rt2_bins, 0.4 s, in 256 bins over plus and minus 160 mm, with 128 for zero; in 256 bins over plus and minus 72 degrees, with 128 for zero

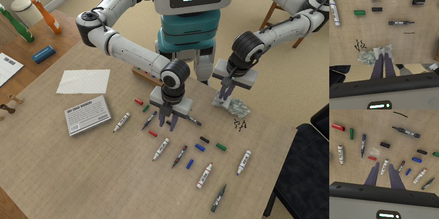R 576 -168 979, 17 -16 -97, 53 85 -4, 32. L 481 70 985, 0 0 -100, -55 -84 0, 7. Camera 807 -160 1598, -43 -2 -90, 10 99 -7

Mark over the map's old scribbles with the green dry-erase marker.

0 179 96 92 127 121 115 191 128 128 128 128 128 128 241
